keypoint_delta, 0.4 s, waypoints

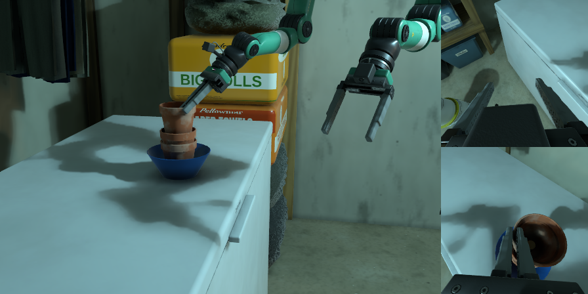R -94 251 1240, -67 64 -38, -52 -4 85, 6. L 246 227 889, -44 73 -52, -76 0 64, 80. Base. Camera 1318, 0 28 96, 100 1 0

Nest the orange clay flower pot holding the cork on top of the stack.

R500536499498500506504501496 L500500500 B501501500
